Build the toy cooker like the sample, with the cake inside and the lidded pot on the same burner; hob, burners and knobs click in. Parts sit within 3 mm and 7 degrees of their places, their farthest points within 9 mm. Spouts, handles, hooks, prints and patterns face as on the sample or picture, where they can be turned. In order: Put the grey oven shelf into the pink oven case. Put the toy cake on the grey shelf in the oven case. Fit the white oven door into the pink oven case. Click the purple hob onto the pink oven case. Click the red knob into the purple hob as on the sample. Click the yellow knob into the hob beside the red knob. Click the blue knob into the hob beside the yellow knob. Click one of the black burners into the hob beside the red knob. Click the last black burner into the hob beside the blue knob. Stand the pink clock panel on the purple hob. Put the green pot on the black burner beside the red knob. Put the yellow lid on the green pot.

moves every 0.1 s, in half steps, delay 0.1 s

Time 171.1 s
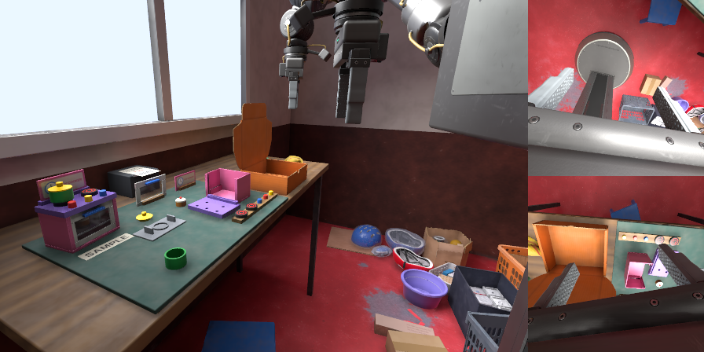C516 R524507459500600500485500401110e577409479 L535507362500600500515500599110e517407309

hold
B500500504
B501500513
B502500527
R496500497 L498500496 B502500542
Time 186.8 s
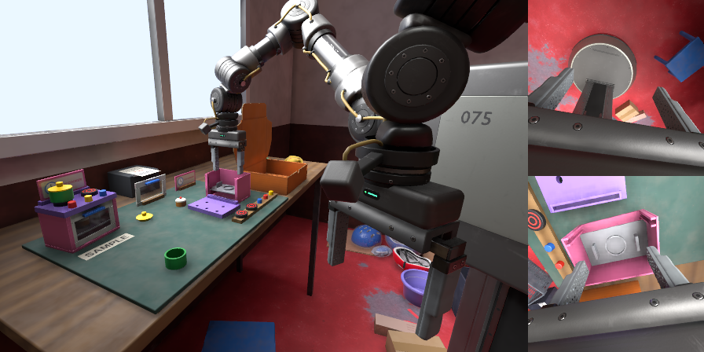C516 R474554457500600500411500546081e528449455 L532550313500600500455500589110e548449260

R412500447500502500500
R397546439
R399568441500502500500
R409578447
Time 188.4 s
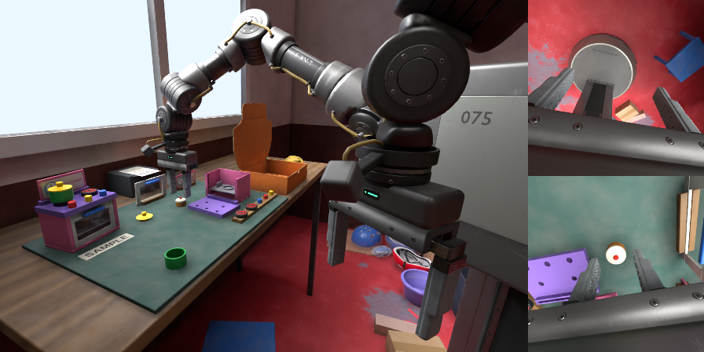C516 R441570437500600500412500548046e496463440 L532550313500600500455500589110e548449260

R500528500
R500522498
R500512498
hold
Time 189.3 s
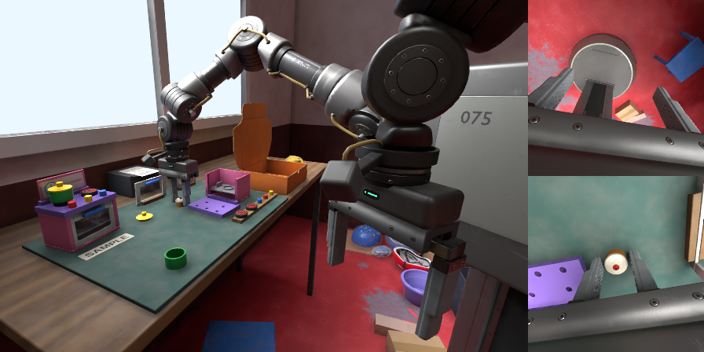C516 R441575437500600500412500548030e493467441 L532550313500600500455500589110e548449260

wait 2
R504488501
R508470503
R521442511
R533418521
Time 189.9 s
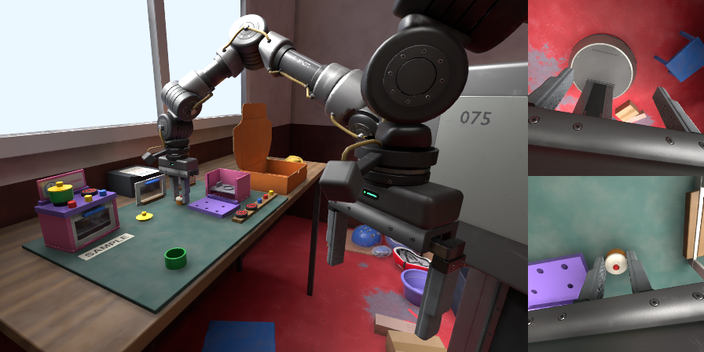C516 R442573438500600500412500548029e495465441 L532550313500600500455500589110e548449260

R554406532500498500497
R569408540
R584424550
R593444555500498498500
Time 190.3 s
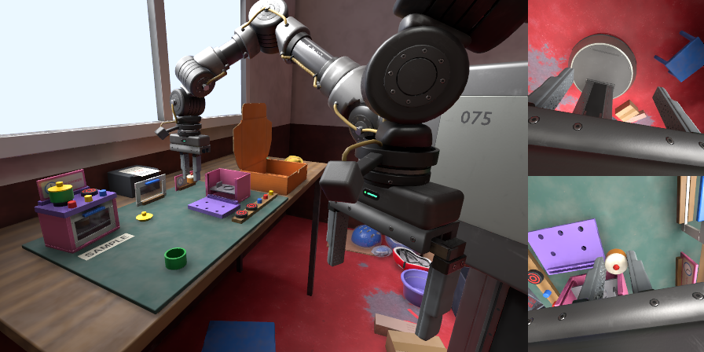C516 R451556443499600500412499547029e508454445 L532550313500600500455500589110e548449260

R595478556
R588504553500498498500
R565520539500498498500
R539520524
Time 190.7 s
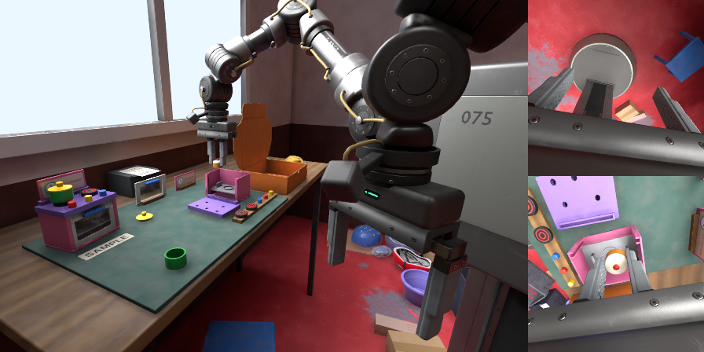C516 R469550454500600500411500546029e526448453 L532550313500600500455500589110e548449260

R517512508
R506504503
R502500500
hold
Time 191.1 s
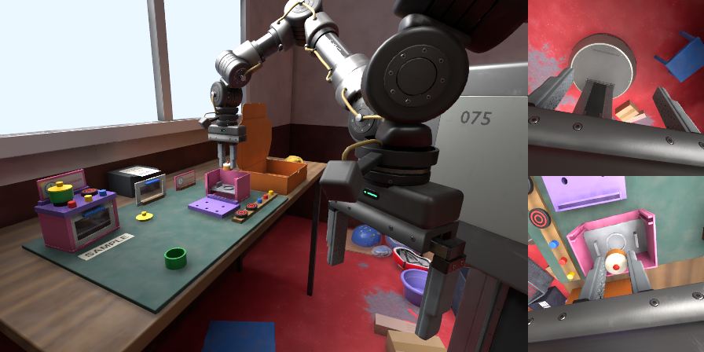C516 R474553457500600500411500545029e529448455 L532550313500600500455500589110e548449260

hold
R500514500
R500532500
R500552498
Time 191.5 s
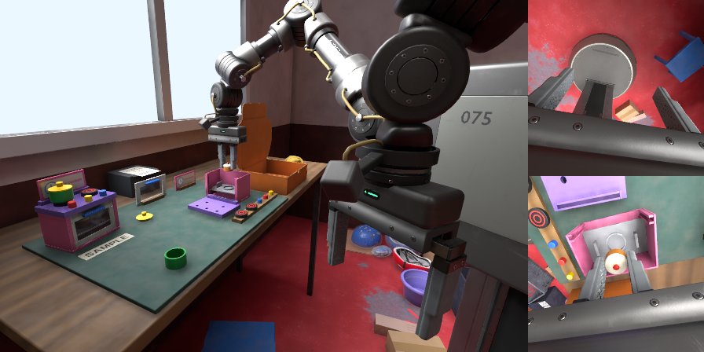C516 R475554457500600500411500545029e529449456 L532550313500600500455500589110e548449260

R498560500
R500556500
R500542500
R500528498
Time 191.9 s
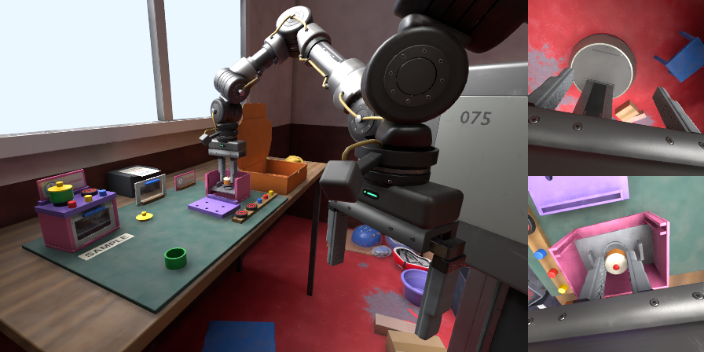C516 R474565457500600500411500545029e525455459 L532550313500600500455500589110e548449260

R500518498
R500508500
hold
hold
R500502500500500500508
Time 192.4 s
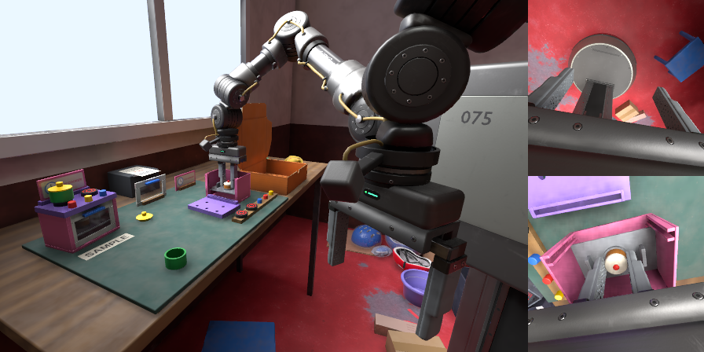C516 R474568457500600500411500545029e523458460 L532550313500600500455500589110e548449260

hold
hold
hold
hold
hold
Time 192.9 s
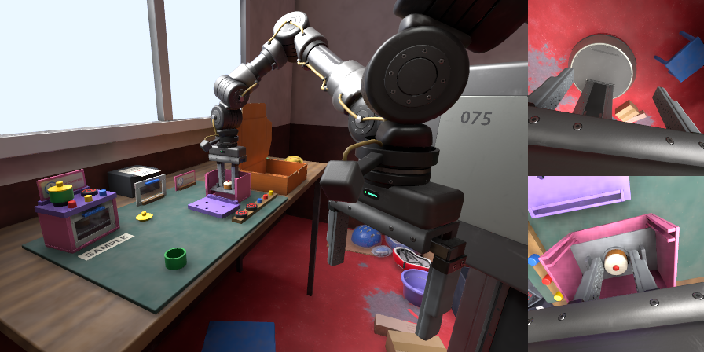C516 R474569457500600500411500545037e523458460 L532550313500600500455500589110e548449260

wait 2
R500484500
R502466500
R502440498
R500420498
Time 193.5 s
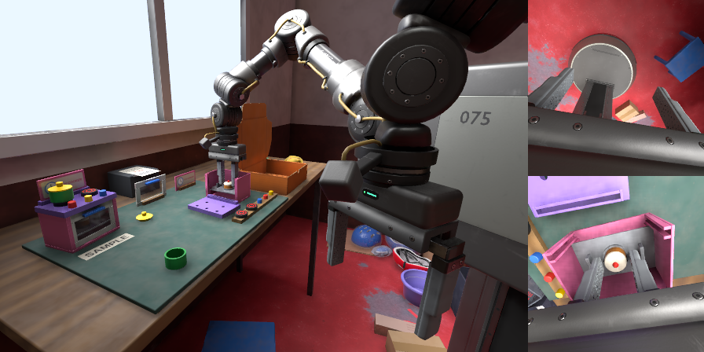C516 R474566457500600500411500545037e524456459 L532550313500600500455500589110e548449260

R486410496
R469418494500500500495
R429442486
R392470479
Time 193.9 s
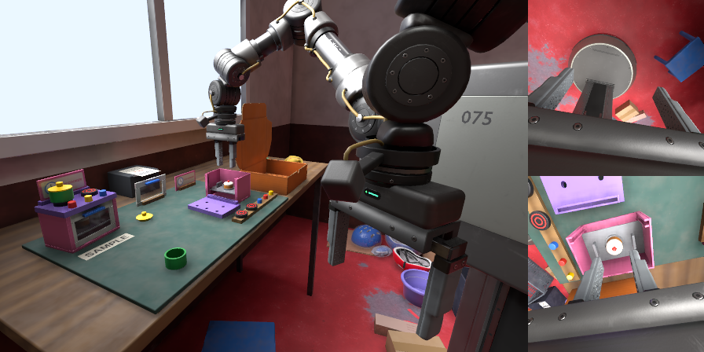C516 R472550456500600500411500545036e528447454 L532550313500600500455500589110e548449260

R372500474
R367518471
R371528472
R372532474
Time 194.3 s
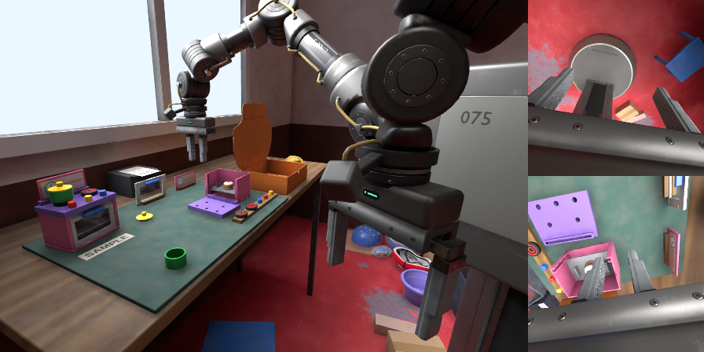C516 R449547452501600500411501545032e509451444 L532550313500600500455500589110e548449260

R380534475
R390534477
R416526482
R447516491
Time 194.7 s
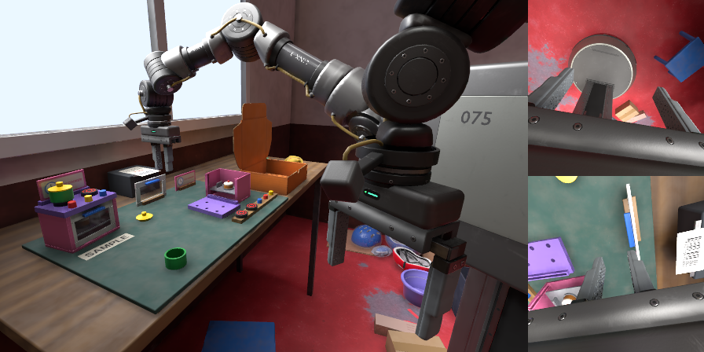C516 R425554447501600500411501545032e488464430 L532550313500600500455500589110e548449260

R474506496
hold
hold
hold
